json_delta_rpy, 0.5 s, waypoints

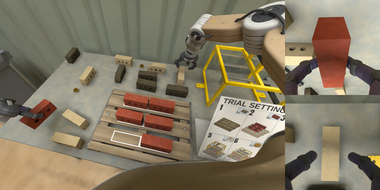R 569 -451 111, 31 -21 -93, -55 -84 0, 53, tips 0 -35 146, 0 34 147. L 488 352 123, 28 -25 -93, 67 74 1, 33, tips 0 25 145, 0 -25 146. Base. Camera 89 -22 611, 57 -19 -80, -31 -95 0

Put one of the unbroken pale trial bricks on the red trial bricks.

{"right": {"position": {"x": 0.1, "y": -0.6, "z": -0.3}, "grip": 0.41, "thumb": {"thumb_x": 0.0, "thumb_y": -0.7, "thumb_z": 0.0}, "index": {"index_x": 0.0, "index_y": -0.2, "index_z": 0.0}}, "left": {"position": {"x": -93.4, "y": -160.4, "z": 24.8}, "rotation": {"roll": -0.3, "pitch": 0.1, "yaw": -35.1}, "grip": 0.14, "thumb": {"thumb_x": 0.0, "thumb_y": -30.6, "thumb_z": -13.9}, "index": {"index_x": 0.0, "index_y": 43.1, "index_z": -23.0}}}
